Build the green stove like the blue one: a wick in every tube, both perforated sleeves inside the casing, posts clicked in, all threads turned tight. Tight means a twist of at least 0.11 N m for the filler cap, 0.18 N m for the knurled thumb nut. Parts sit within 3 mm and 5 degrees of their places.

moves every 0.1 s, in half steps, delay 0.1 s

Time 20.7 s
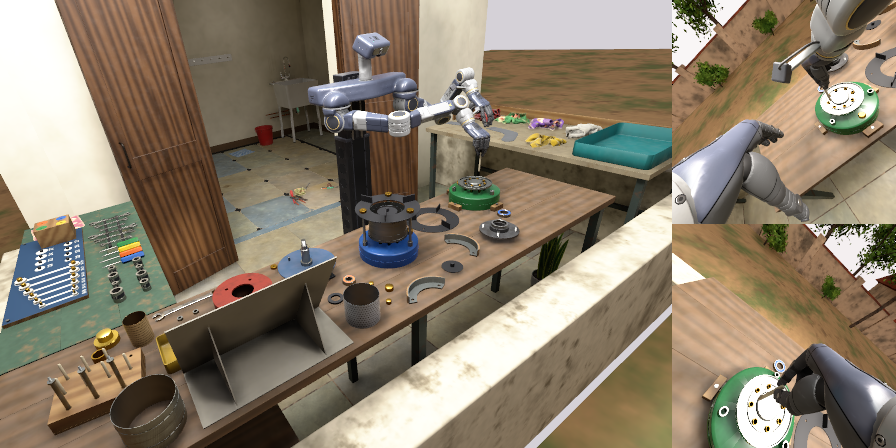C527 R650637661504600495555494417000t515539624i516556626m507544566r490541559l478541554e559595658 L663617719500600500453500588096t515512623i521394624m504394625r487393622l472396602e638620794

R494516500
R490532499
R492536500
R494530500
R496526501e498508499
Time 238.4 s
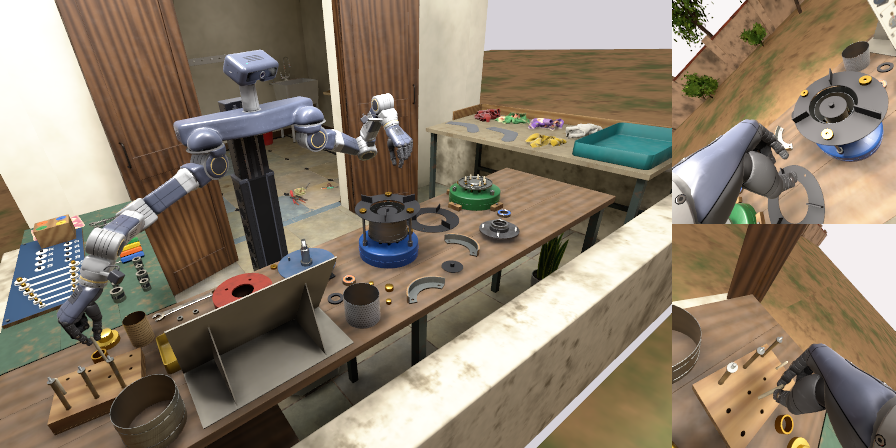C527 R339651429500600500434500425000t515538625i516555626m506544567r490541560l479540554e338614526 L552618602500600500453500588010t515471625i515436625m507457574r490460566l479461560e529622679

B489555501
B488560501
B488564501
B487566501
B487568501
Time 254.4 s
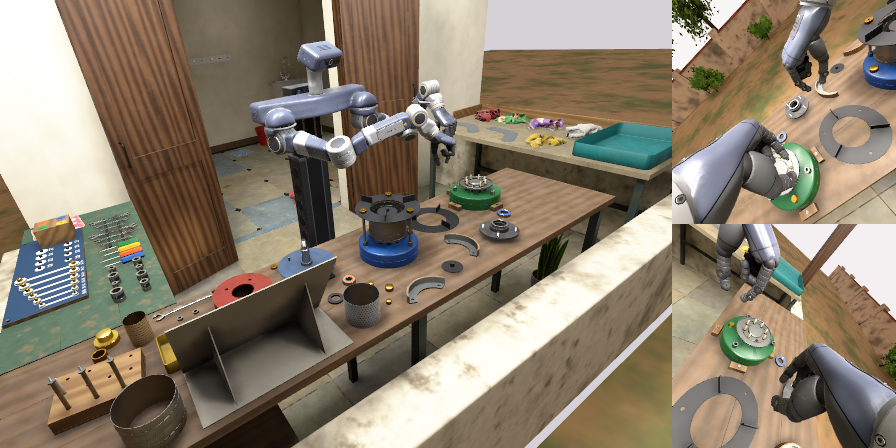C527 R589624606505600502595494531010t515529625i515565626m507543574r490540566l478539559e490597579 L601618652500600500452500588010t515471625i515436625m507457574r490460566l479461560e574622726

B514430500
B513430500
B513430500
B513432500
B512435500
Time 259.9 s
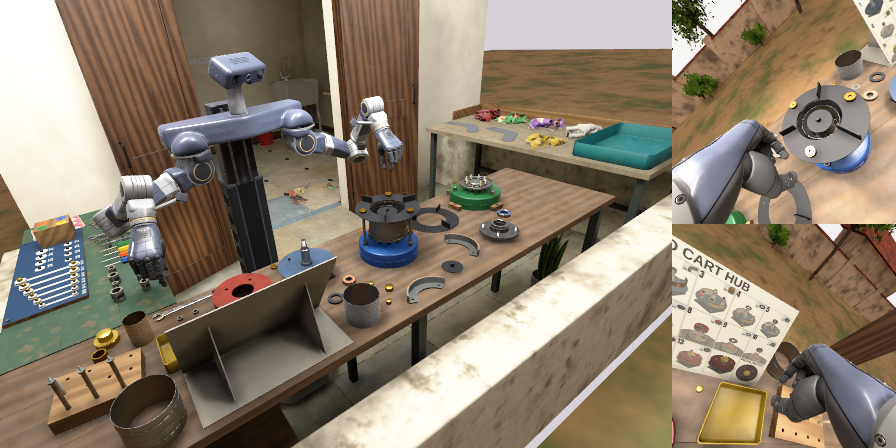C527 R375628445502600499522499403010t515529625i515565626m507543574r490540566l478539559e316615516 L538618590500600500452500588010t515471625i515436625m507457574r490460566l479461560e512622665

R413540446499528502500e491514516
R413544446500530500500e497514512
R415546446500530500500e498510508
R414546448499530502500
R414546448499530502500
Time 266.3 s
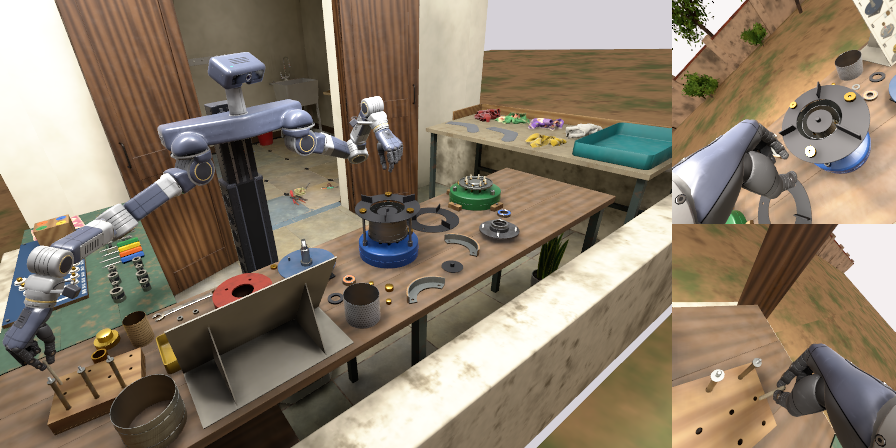C527 R315654411500600501455501411000t515537625i516554626m507544566r490542559l478540553e321614512 L539618590500600500452500588010t515471625i515436625m507457574r490460566l479461560e513622665

B497521499
B496527499
B494534499
B493540499
B492546499
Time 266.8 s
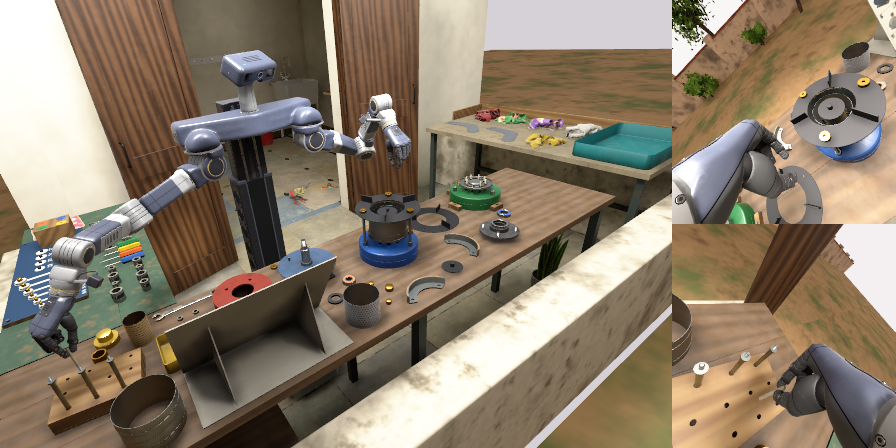C527 R327653422500600501455500411000t515537625i516554626m507544566r490542559l478540553e332614524 L551618601500600500453500588010t515471625i515436625m507457574r490460566l479461560e525622676

B492551499
B491556499
B491560498
B490564498
B489567498
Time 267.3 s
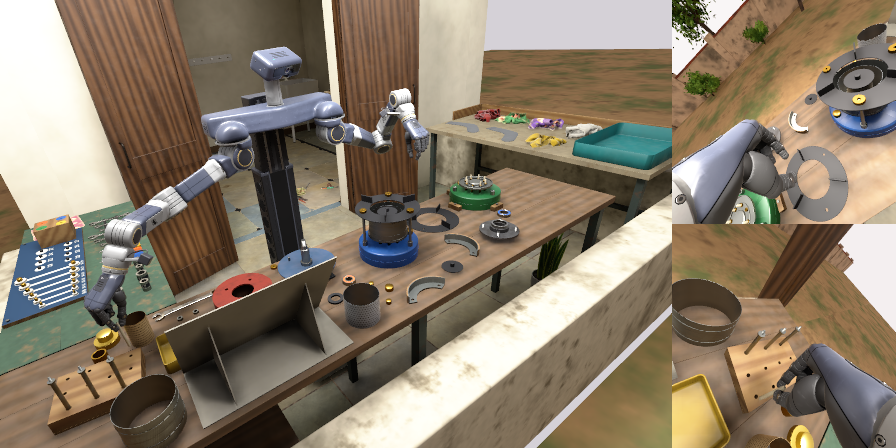C527 R349653444500600501454500411000t515537625i516554626m507544566r490542559l478540553e355614545 L574618622500600500453500588010t515471625i515436625m507457574r490460566l479461560e548622697

B489569498
B489570498
B489571498
B488571498
B489570498
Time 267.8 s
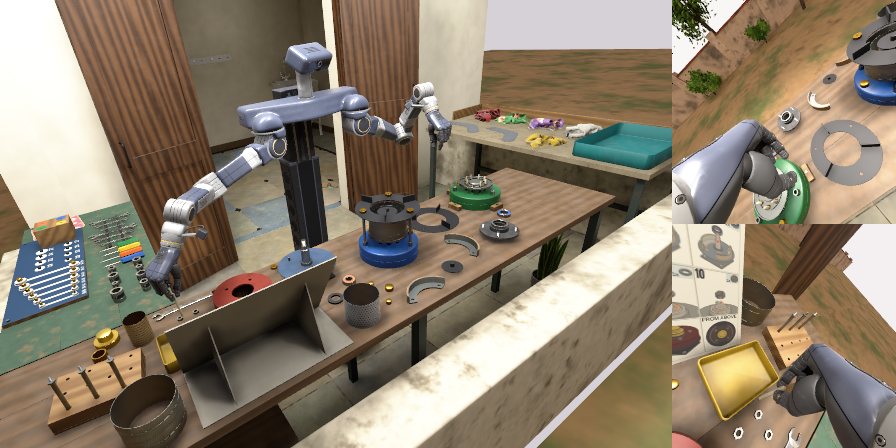C527 R376653471500600500454500411000t515537625i516554626m507544566r490542559l478540553e383614572 L602618647500600500454500589010t515471625i515436625m507457574r490460566l479461560e578622722

B489568499
B489566499
B490563498
B491559498
B491555499
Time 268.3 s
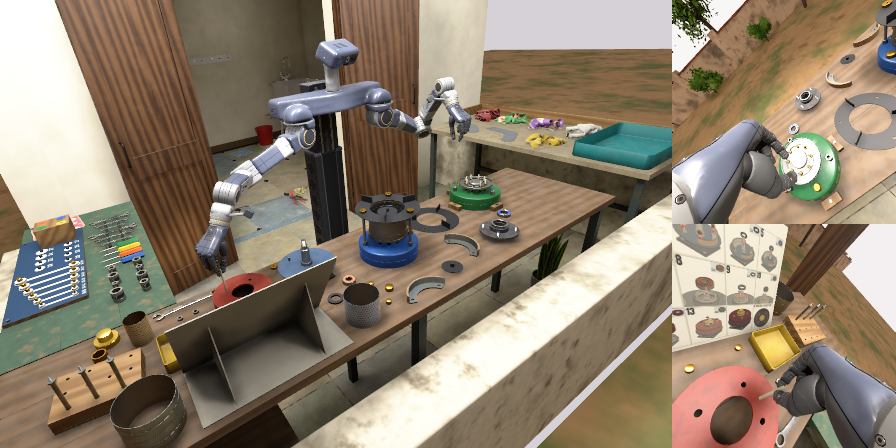C527 R402653496500600500453500412000t515537625i516554626m507544566r490542559l478540553e409614596 L629618670500600500454500589010t515471625i515436625m507457574r490460566l479461560e605622745

B492551499
B493545499
R498500501 B494539499
B494533499
B495527499
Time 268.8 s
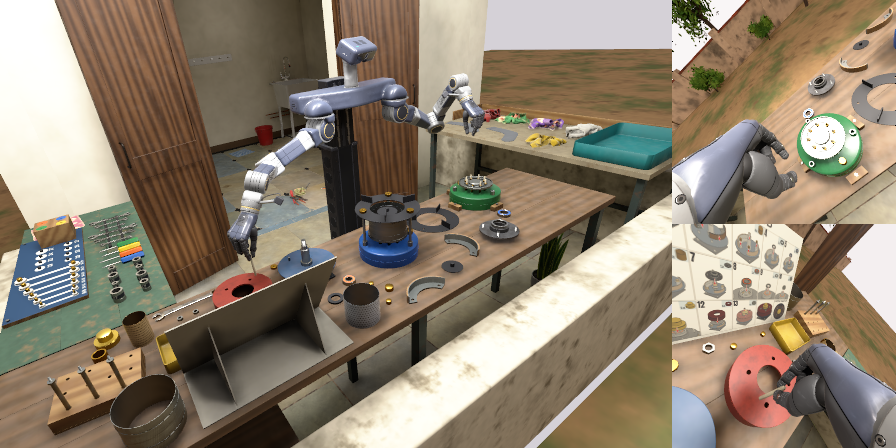C527 R419653512500600500453500412000t515537625i516554626m507544566r490542559l478540553e426614613 L647618686500600500455500589010t515471625i515436625m507457574r490460566l479461560e623622760

B497519499
B498512500
hold
hold
hold
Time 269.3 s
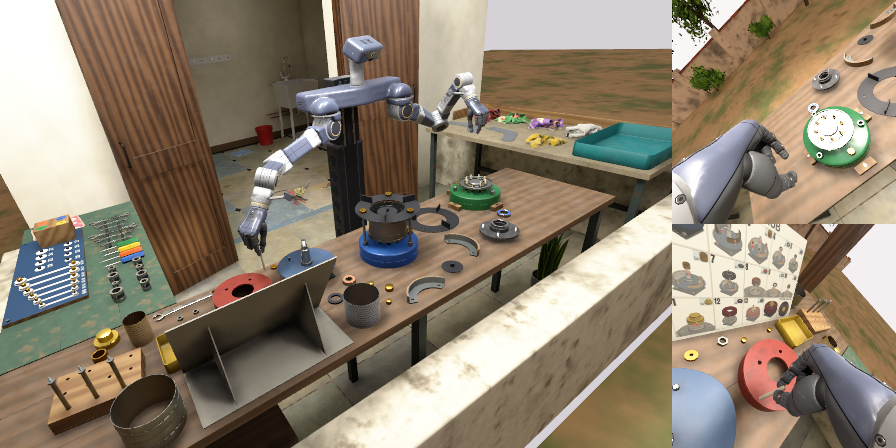C527 R423653516500600500453500412000t515537625i516554626m507544566r490542559l478540553e431614617 L651618689500600500455500589010t515471625i515436625m507457574r490460566l479461560e627622764

hold
hold
hold
R514470510500492500500
R526444517500484500500
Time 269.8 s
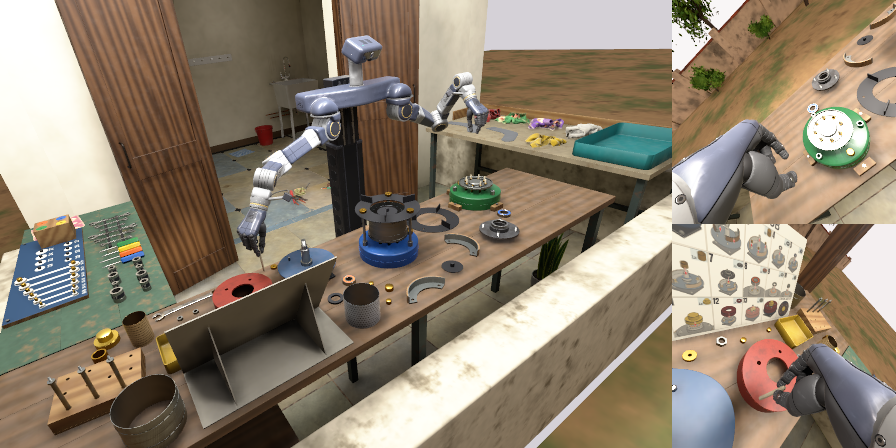C527 R424651516500600501455500411000t515537625i516554626m507544566r490542559l478540553e430614617 L651618689500600500455500589010t515471625i515436625m507457574r490460566l479461560e627622764

R535420524498480499500
R540408527498476499500
R544402528500474500500e484460504
R546402529501472498500
R548406529501472498500
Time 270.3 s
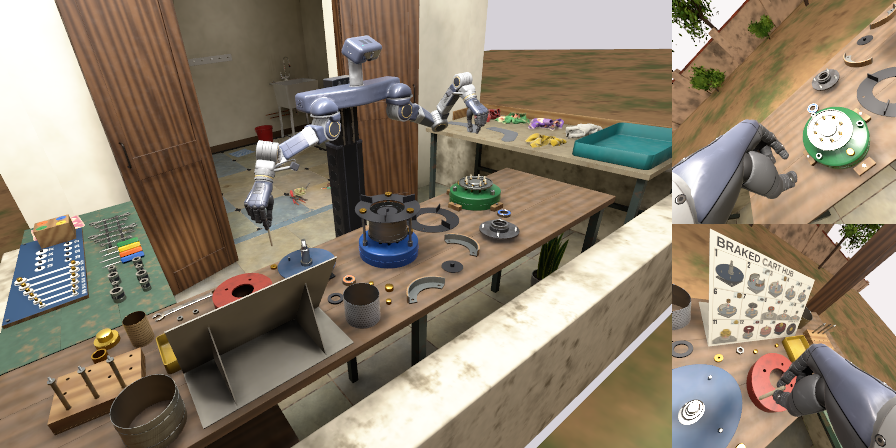C527 R435627523500600499476499403000t515537625i516554626m507544566r490542559l478540553e425606619 L651618689500600500455500589010t515471625i515436625m507457574r490460566l479461560e627622764

R553410533501472498500
R564422538501470498500
R575436545501470498500e498478499
R584458551500470500500e495486505
R589476555498472499500
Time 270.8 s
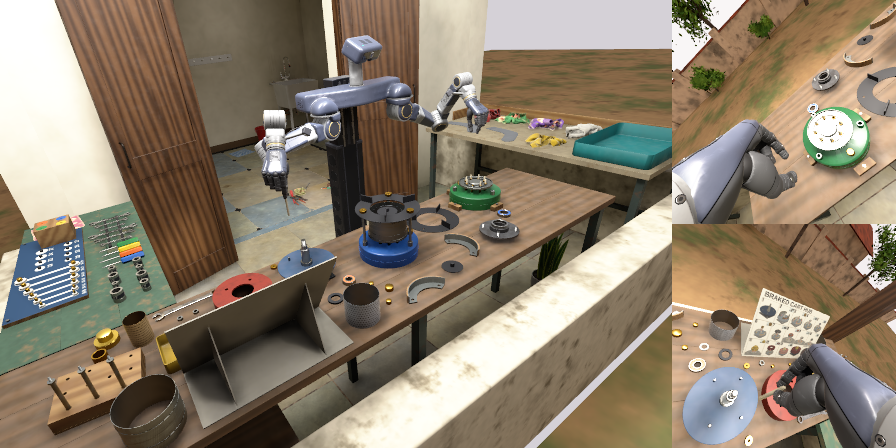C527 R454608533500600499503499400000t515537625i516554626m507544566r490542559l478540553e424600619 L651618689500600500455500589010t515471625i515436625m507457574r490460566l479461560e627622764

R593492556501472498500
R595498556501474498500
R593500556501474498500e508510492
R595500556501474498500e511506489
R595498556501474498500e514508485
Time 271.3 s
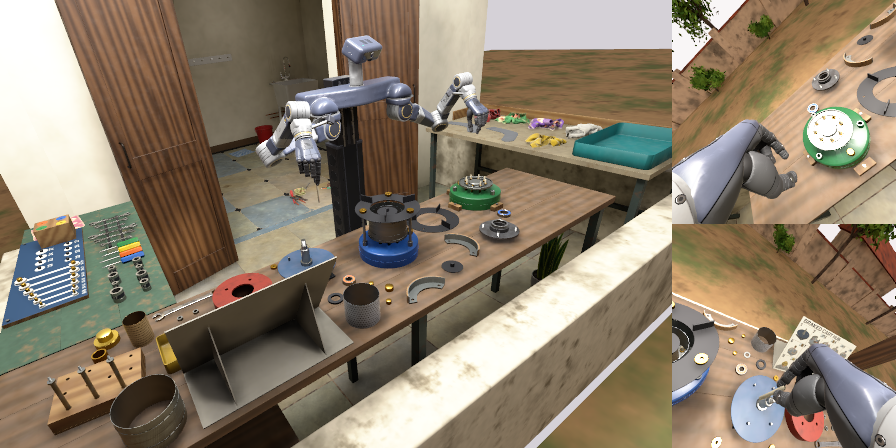C527 R480607548501600499528498404000t515537625i516554626m507544566r490542559l478540553e426603618 L651618689500600500455500589010t515471625i515436625m507457574r490460566l479461560e627622764

R593498556501472498500e520504480
R593498556501472498500e523502477
R593500556501474498500e528500474
R595500556501474498500e531498471
R595498556501472498500e535498468
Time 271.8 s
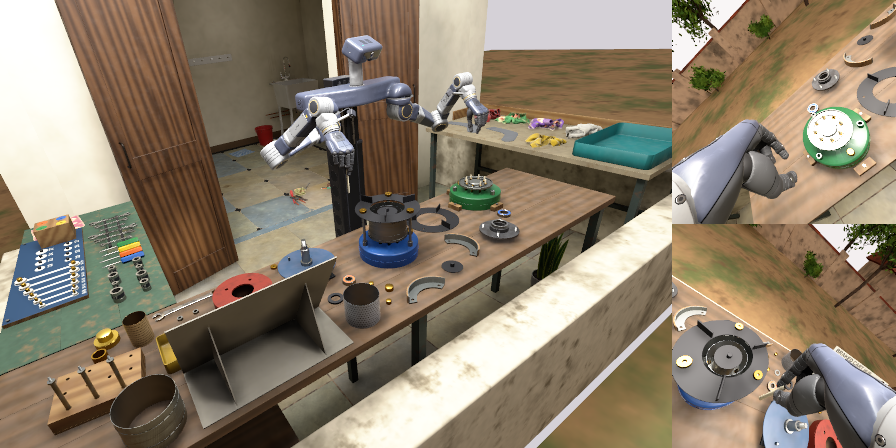C527 R506607563503600499551498414000t515537625i516554626m507544566r490542559l478540553e433603612 L651618689500600500455500589010t515471625i515436625m507457574r490460566l479461560e627622764

R593498556501472498500e540494467
R593498556498474499500
R593500556498474499500
R593498556501474498500
R593498556501474498500e558484468
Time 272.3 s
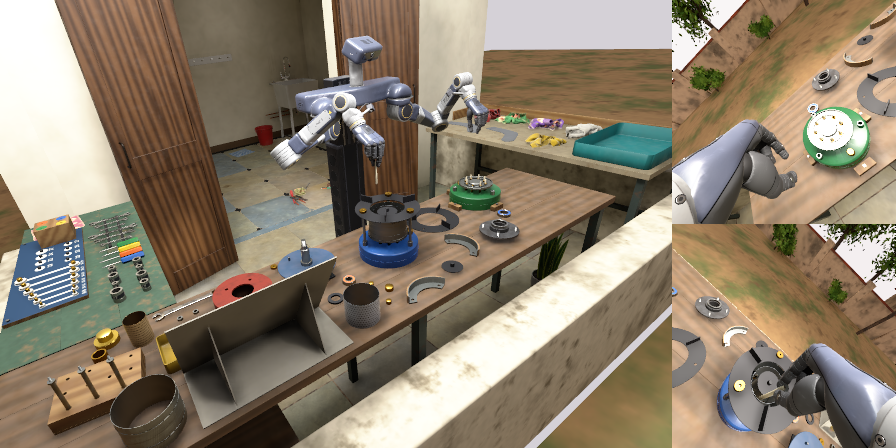C527 R532607578503600499571497430000t515537625i516554626m507544566r490542559l478540553e446601602 L651618689500600500455500589010t515471625i515436625m507457574r490460566l479461560e627622764

R593500556499474498500
R593500556499474498500
R591500555500472500500
R591498555500472500500e574484478
R593500556499474498500
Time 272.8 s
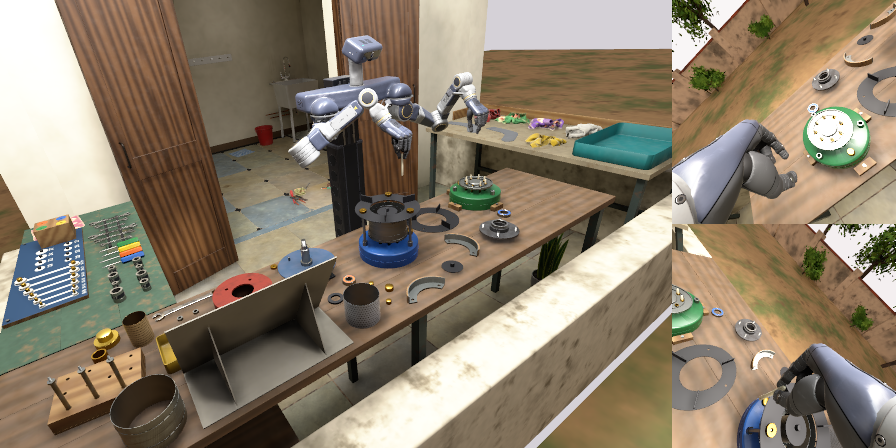C527 R557607593504600500587497450000t515537625i516554626m507544566r490542559l478540553e466597595 L651618689500600500455500589010t515471625i515436625m507457574r490460566l479461560e627622764

R593508556499474498500
R591514555499474498500
R589520553501474498500e577502498
R587526552501472498500e574504503
R586532552499472498500e575512507
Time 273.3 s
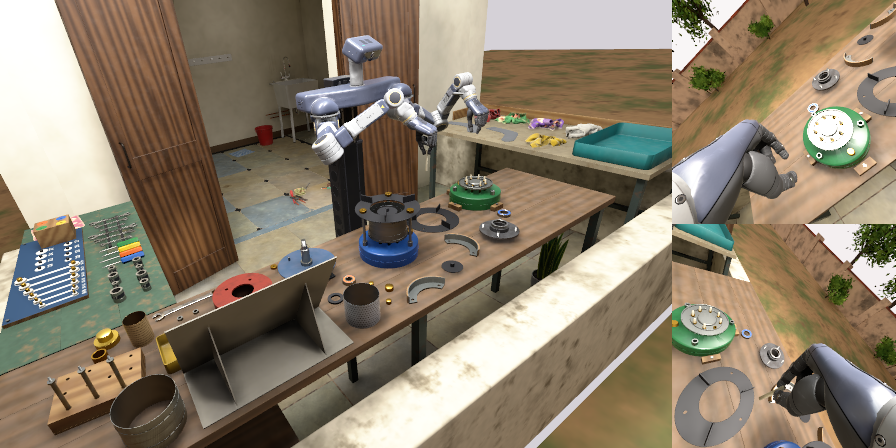C527 R583612608504600500596496474000t515537625i516554626m507544566r490542559l478540553e488596594 L651618689500600500455500589010t515471625i515436625m507457574r490460566l479461560e627622764

R584538551499474498500e574518511
R584540551501474498500e573518515
R586538552501474498500
R584540551499474498500
R584540551499474498500
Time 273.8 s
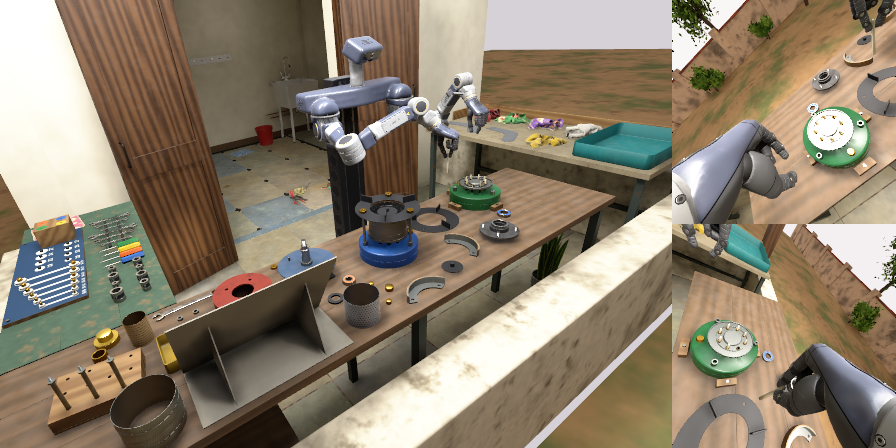C527 R607623622505600501600495499000t515537625i516554626m507544566r490542559l478540553e509600599 L651618689500600500455500589010t515471625i515436625m507457574r490460566l479461560e627622764

R584540549499474498500e571512536
R584540549499474498500
R582538549499474498500
R580538548501474498500
R566532540501480498500
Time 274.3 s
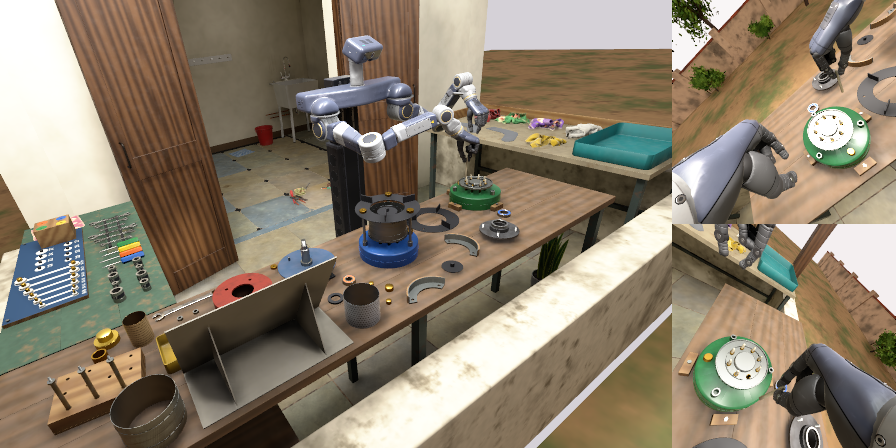C527 R631634636505600502597495524000t515537625i516554626m507544566r490542559l478540553e529604612 L651618689500600500455500589010t515471625i515436625m507457574r490460566l479461560e627622764

R548522529501486496500
R525510515499492496500
hold
hold
R496498499500500500500
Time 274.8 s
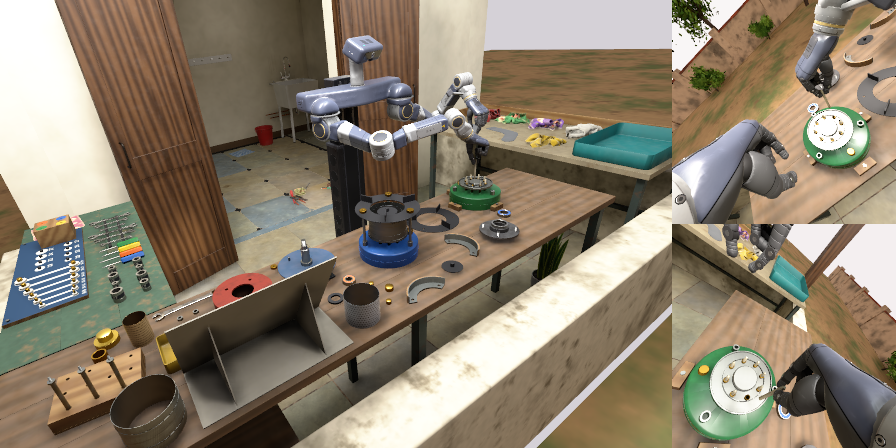C527 R638637640506600502595493530000t515537625i516554626m507544566r490542559l478540553e535605617 L651618689500600500455500589010t515471625i515436625m507457574r490460566l479461560e627622764

hold
hold
R496496501
hold
R496498501
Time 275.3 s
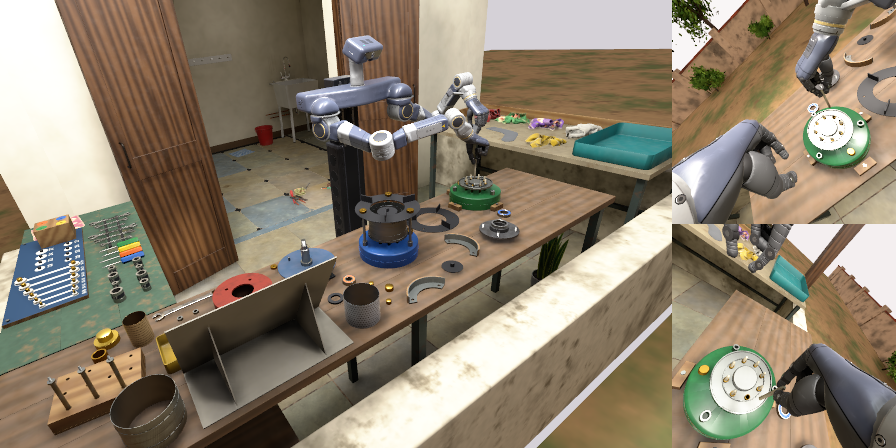C527 R638637640506600502595494530000t515537625i516554626m507544566r490542559l478540553e535605617 L651618689500600500455500589010t515471625i515436625m507457574r490460566l479461560e627622764

R498500501
R499500502
hold
hold
hold
hold
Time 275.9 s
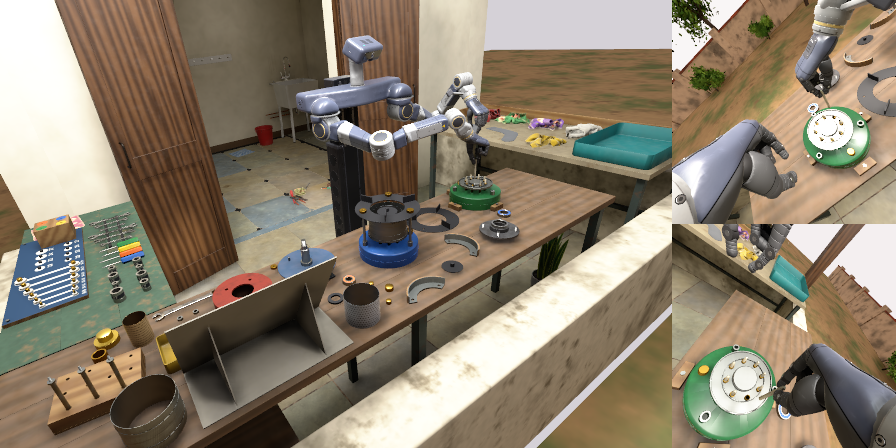C527 R638637640506600502595494530000t515537625i516554626m507544566r490542559l478540553e536605618 L651618689500600500455500589010t515471625i515436625m507457574r490460566l479461560e627622764

hold
R494498498
hold
hold
R496498501
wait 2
R497514512
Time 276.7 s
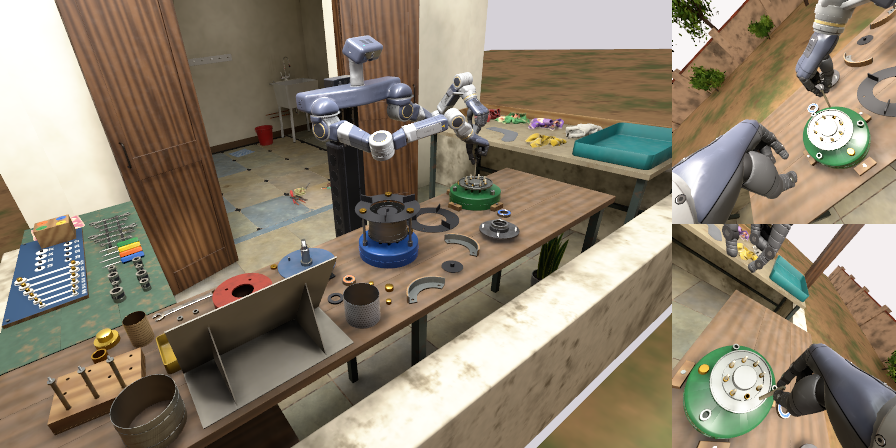C527 R638637640506600502595494530000t515537625i516554626m507544566r490542559l478540553e535605617 L651618689500600500455500589010t515471625i515436625m507457574r490460566l479461560e627622764

R496530522e503514505
R498536522e501514504
R498532514e501514504
R498528508e501514504
R497522503
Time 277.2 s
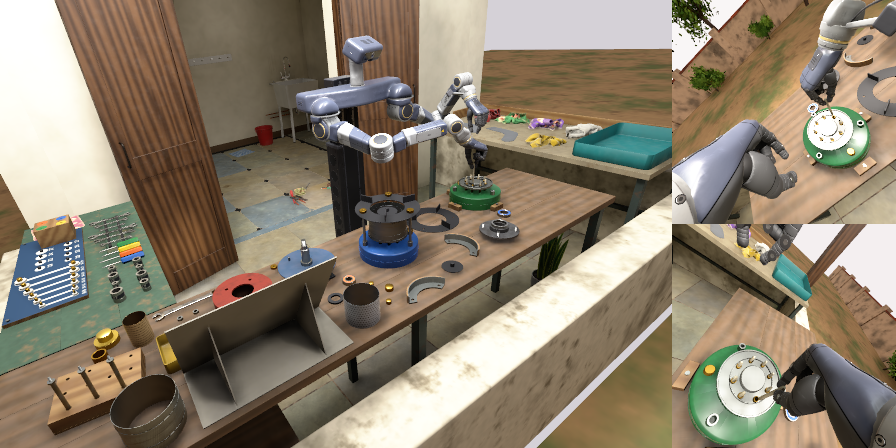C527 R638645644506600502595494530000t515537625i516554626m507544566r490542559l478540553e535609618 L651618689500600500455500589010t515471625i515436625m507457574r490460566l479461560e627622764

R496514501
hold
hold
hold
R498500501
hold
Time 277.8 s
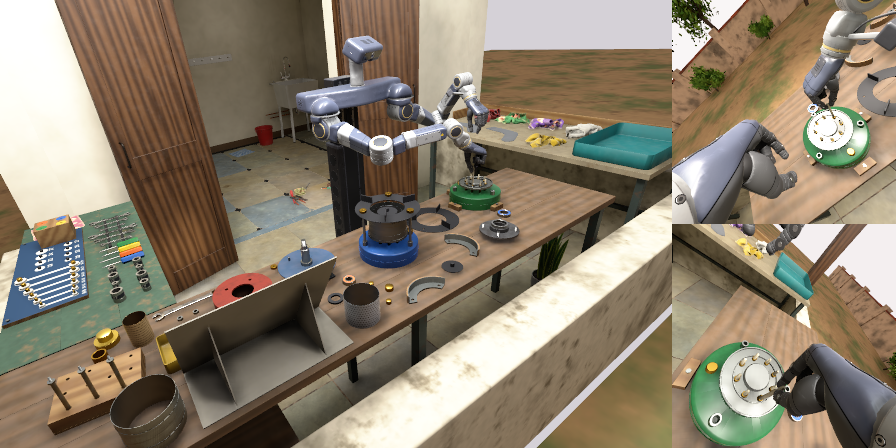C527 R638648644506600502595494530000t515537625i516554626m507544566r490542559l478540553e535610618 L651618689500600500455500589010t515471625i515436625m507457574r490460566l479461560e627622764

hold
hold
R498516499
R498534499
R498546501
R498548499
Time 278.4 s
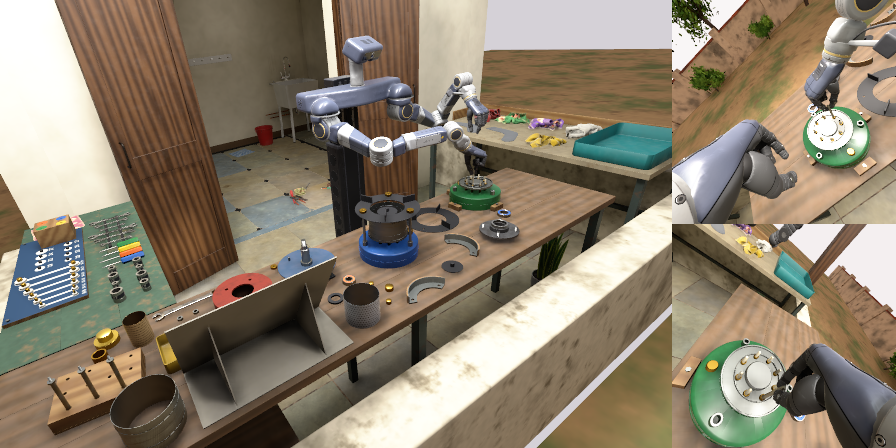C527 R638653644506600502595494530000t515537625i516554626m507544566r490542559l478540553e535613619 L651618689500600500455500589010t515471625i515436625m507457574r490460566l479461560e627622764

R498548499
R498542501
R498524501
R498508501
hold
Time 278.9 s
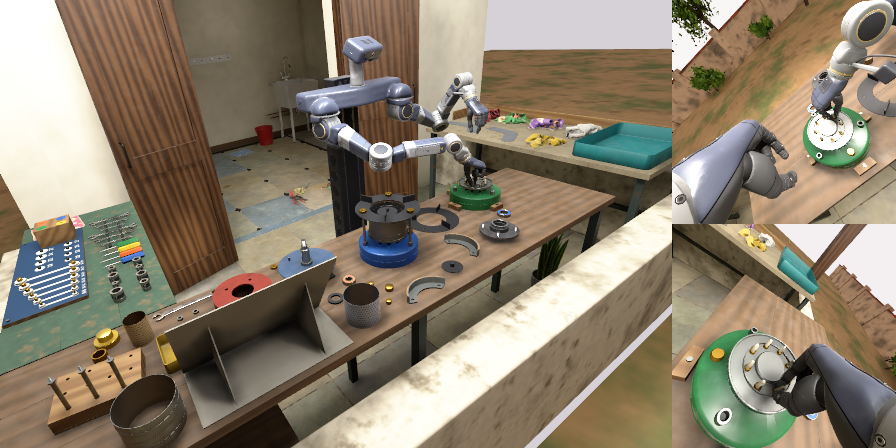C527 R638663644506600502595494530000t515537625i516554626m507544566r490542559l478540553e534618620 L651618689500600500455500589010t515471625i515436625m507457574r490460566l479461560e627622764

hold
Rt501505499i501494498
Rt500502500i500498500
Rt500499500i500501500
Rt500498500i500502500
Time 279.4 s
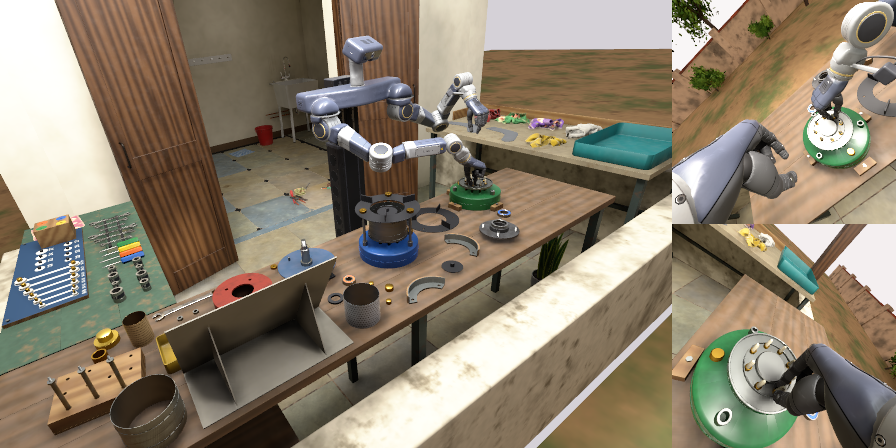C527 R638663644506600502595494530000t515536625i516555627m507544566r490542559l478540553e534618620 L651618689500600500455500589010t515471625i515436625m507457574r490460566l479461560e627622764

Rt500497500i500503500
Rt500496500i499504500
Rt500493499i499509499m500499503r500499503l500499502
Rt500496499i499509499m500499505r500499505l501498503
Ri499508499m500500505l501498503
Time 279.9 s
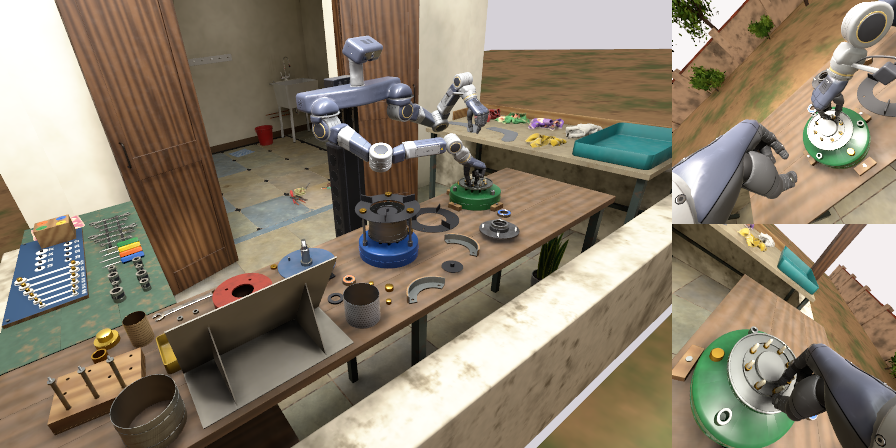C527 R638663644506600502595494530008t515529624i515562625m507543569r490541562l478539555e534618620 L651618689500600500455500589010t515471625i515436625m507457574r490460566l479461560e627622764

Ri499505500m499500504r500499503l501499502
Rr500500502l500500502
Rm500500502r500500502
hold
Rl500501501
Ri500501501
R496496501l500501501
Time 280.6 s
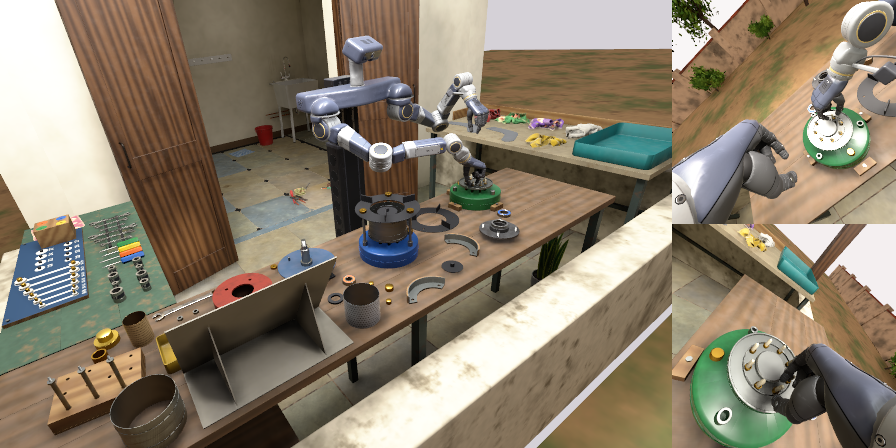C527 R638663644506600502595494530010t515529624i515566625m507543574r490541566l479539559e534618620 L651618689500600500455500589010t515471625i515436625m507457574r490460566l479461560e627622764

R496484501e503486497 L497500503
R498466501i500499500 L497502505500498500500
R498442499i500498500
R496424501 L496500501
R496410501
